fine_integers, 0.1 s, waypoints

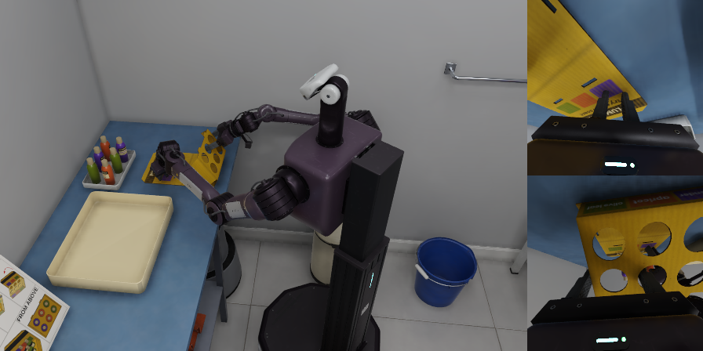R 670 -64 907, 69 46 -56, -55 84 1, 78. L 739 140 818, 42 -5 -90, 11 99 0, 22. Base. Camera -543 962 2109, 50 -56 -66, -75 -66 -1
67024,-6440,90749,-6162,20923,3434,7789,73946,14034,81783,1525,26964,-383,2198,0,0,0

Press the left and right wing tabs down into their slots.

70207,-4343,86928,-7213,23721,2548,7500,73874,14075,81178,1489,26988,-245,2199,19,16,-3
